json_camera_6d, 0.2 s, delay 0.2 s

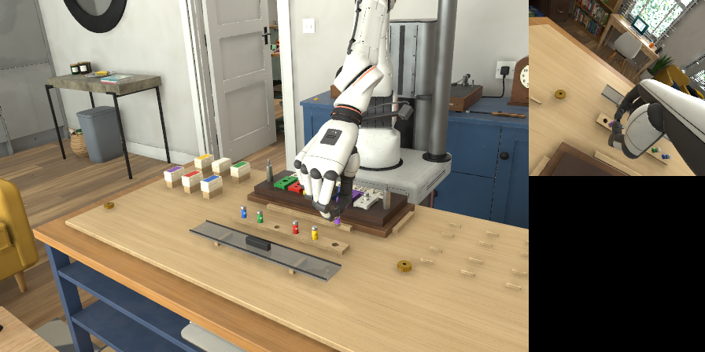R 148 83 947, 7 93 37, -62 33 -71, 0, tips 23 52 154, 26 79 157, 9 64 89, -14 61 80, -31 59 72. Base. Camera 1358, -7 -93 -37
{"arm": {"position": [0.148, 0.083, 0.947], "rotation": [0.779, 0.187, -0.599, -0.624, 0.331, -0.708], "gripper": 0.000, "thumb": [0.023, 0.052, 0.154], "index": [0.026, 0.079, 0.157], "middle": [0.009, 0.064, 0.089], "ring": [-0.014, 0.061, 0.080], "little": [-0.031, 0.059, 0.072]}, "base": [0.000, 0.000, 0.000]}

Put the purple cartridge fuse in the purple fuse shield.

{"arm": {"position": [0.175, 0.022, 1.017], "rotation": [0.784, 0.185, -0.592, -0.618, 0.318, -0.719], "gripper": 0.000, "thumb": [0.028, 0.078, 0.140], "index": [0.032, 0.052, 0.138], "middle": [0.009, 0.064, 0.089], "ring": [-0.014, 0.061, 0.079], "little": [-0.031, 0.059, 0.072]}, "base": [0.000, 0.000, 0.000]}
